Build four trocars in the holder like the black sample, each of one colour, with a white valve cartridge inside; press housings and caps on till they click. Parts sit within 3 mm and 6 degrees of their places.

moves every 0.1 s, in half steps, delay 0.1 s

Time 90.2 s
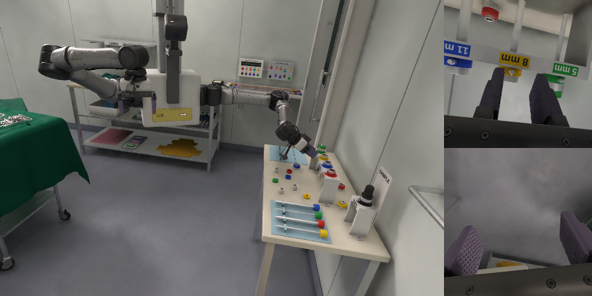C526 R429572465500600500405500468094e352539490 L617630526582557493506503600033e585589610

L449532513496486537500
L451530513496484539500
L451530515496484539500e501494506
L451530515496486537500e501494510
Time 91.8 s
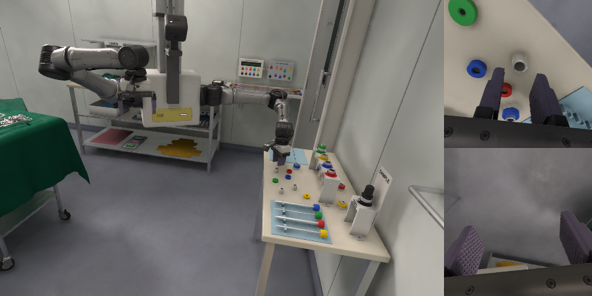C526 R429572465500600500405500468094e352539490 L579651536501600500466500594033e585589616

L500500500
hold
L500502500
L500514500
L502526500
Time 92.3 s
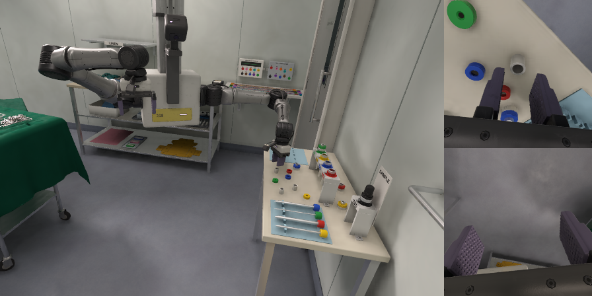C526 R429572465500600500405500468094e352539490 L579652536500600500465500594033e585589616

L500534500
L500532500
L500528500
L502522500
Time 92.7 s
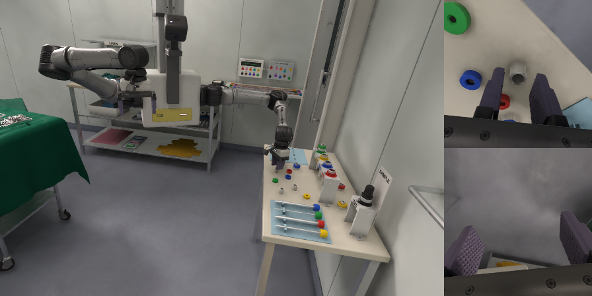C526 R429572465500600500405500468094e352539490 L579658536500600500465500594033e585591615

L502512500
hold
hold
L500500502500500500466
hold
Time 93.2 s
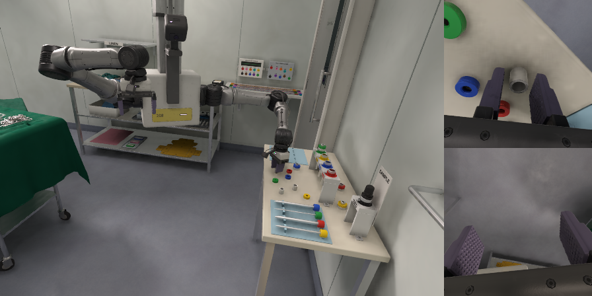C526 R429572465500600500405500468094e352539490 L580661536500600500465500594033e585591614

L500500500
hold
hold
hold
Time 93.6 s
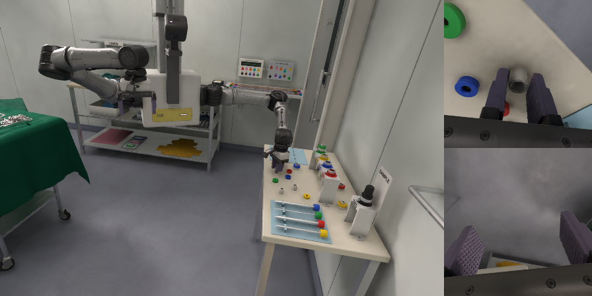C526 R429572465500600500405500468094e352539490 L580661536500600500465500594022e585591615

hold
hold
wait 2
L504478500500498500500
L512456497500496500500
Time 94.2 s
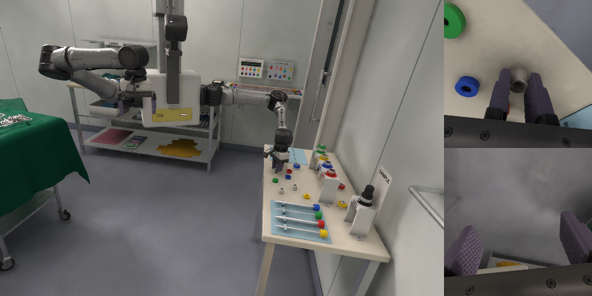C526 R429572465500600500405500468094e352539490 L580660536500600500465500594020e585591615

L535438491500486500500
L561434482500476500500
L576430476500468500500
L582428476500466500500
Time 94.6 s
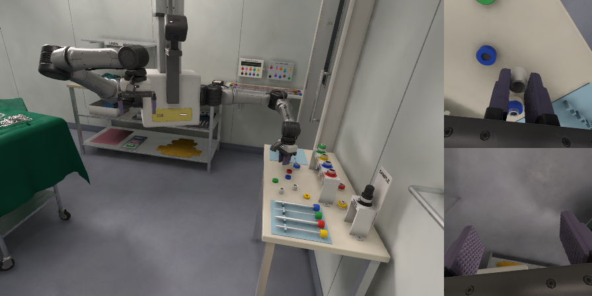C526 R429572466500600500405500468094e352539490 L586650535500600500457500590020e585589615

L582426476500466498500
L582428476500466498500
L582428476500466498500
Re500500500 L582430476500466500500e501480452
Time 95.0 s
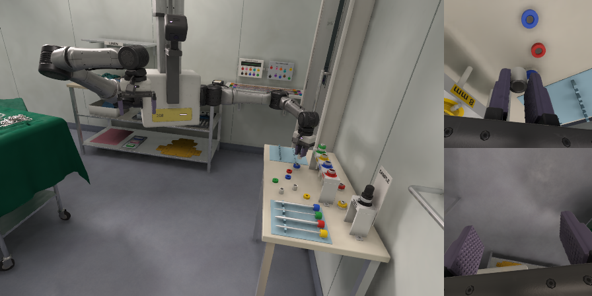C526 R429572465500600500405500468094e352539490 L605633529500600500434500575020e585588609

L582430476500466500500e499476446
L582436478500468498500
L574452479500472498500
L563470482500476498500
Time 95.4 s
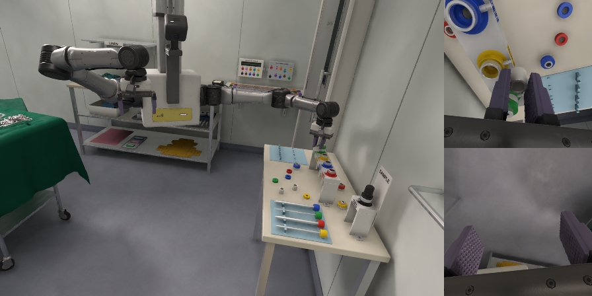C526 R429572465500600500405500468094e352539490 L622619525500600500418500557020e585583598

L541496488502486498500
L522516494502494498500
L508518499
L502508500
